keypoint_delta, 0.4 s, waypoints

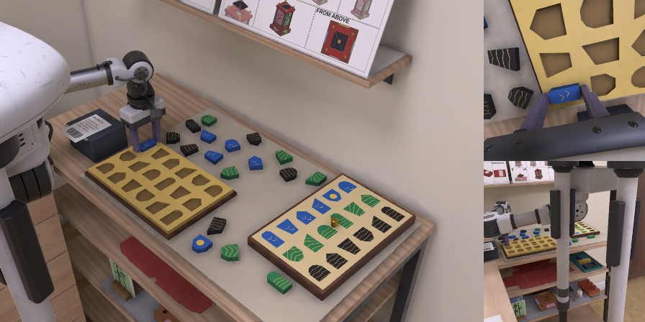R -249 878 1231, 0 100 0, -69 0 -72, 56. Base. Camera 1722, 0 61 79, 100 -1 0

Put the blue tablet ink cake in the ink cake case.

R500497500507499507494499493 B500500500
